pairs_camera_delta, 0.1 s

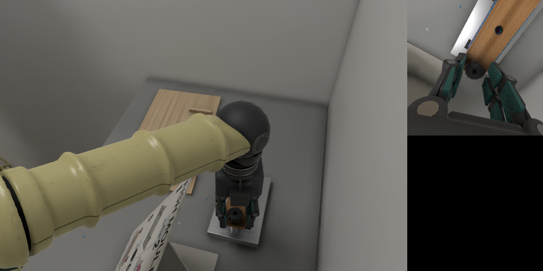R 65 152 711, 3 70 71, 100 -2 -3, 40. Camera 711, -2 -70 -71

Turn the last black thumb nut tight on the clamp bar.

position x=+0 y=+0 z=+1 rotation rx=-1.1 ry=-17.8 rz=-18.2
